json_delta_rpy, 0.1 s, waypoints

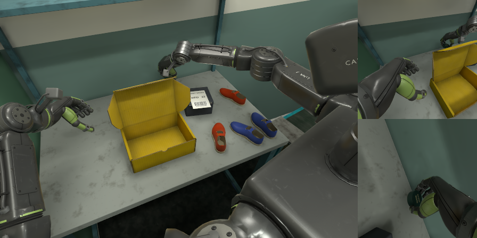R 743 -157 95, 15 -30 -94, 95 31 6, 44, tips 15 19 124, 21 78 125, 4 78 125, -12 71 122, -28 73 109. L 562 260 200, -9 -55 -83, -96 28 -8, 60, tips 15 -9 124, 21 -84 125, 4 -85 125, -13 -85 121, -27 -86 109. Base. Camera 37 305 657, 57 -42 -71, -59 -81 1

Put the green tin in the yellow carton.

{"right": {"position": {"x": 0.1, "y": 0.4, "z": 17.1}, "rotation": {"roll": 0.0, "pitch": 0.1, "yaw": 0.0}, "grip": 0.30, "thumb": {"thumb_x": 1.7, "thumb_y": 25.5, "thumb_z": -7.0}, "index": {"index_x": -0.9, "index_y": -18.4, "index_z": -3.8}, "middle": {"middle_x": 0.7, "middle_y": -11.3, "middle_z": -2.9}, "ring": {"ring_x": 0.0, "ring_y": -0.1, "ring_z": 0.0}, "little": {"little_x": 0.1, "little_y": -0.2, "little_z": 0.0}}, "left": {"position": {"x": 0.6, "y": 0.8, "z": -0.4}, "rotation": {"roll": 0.1, "pitch": -0.2, "yaw": 0.2}, "grip": 0.62, "thumb": {"thumb_x": -0.1, "thumb_y": 0.3, "thumb_z": 0.0}, "index": {"index_x": -0.1, "index_y": 0.6, "index_z": -0.4}, "middle": {"middle_x": -0.9, "middle_y": 0.6, "middle_z": -0.1}, "ring": {"ring_x": -0.2, "ring_y": 0.8, "ring_z": 0.0}, "little": {"little_x": -0.1, "little_y": -0.1, "little_z": 0.0}}, "base": {"forward": 0.0, "left": -0.1, "turn_left": 0.0}}
